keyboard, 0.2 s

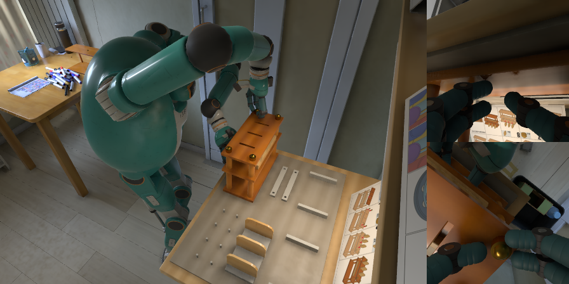R 124 563 786, 1 100 2, -23 -1 97, 18, tips 0 -18 129, 12 14 129, -12 19 132. L 66 710 680, 44 61 -66, 83 0 56, 12, tips 0 15 145, 12 -13 146, -12 -14 147. Base. Camera 753, -3 66 75, 100 5 0

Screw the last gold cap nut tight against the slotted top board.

R> q22 z6 index 0 4 1 L> z3
